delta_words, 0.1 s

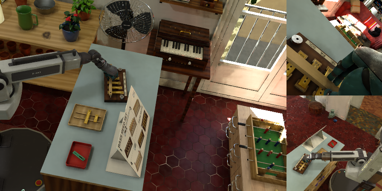R 0 1500 1412, 0 100 0, 100 0 9, 13, tips 15 32 122, 23 61 122, 6 60 123, -8 28 65, -17 31 57. Base. Camera 1584, 11 75 65, 99 -14 0

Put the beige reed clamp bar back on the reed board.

R down 2 tipnear 1 ccw 1 close 13t501514495i499494498m499493497r500500499l500500501 B500500500
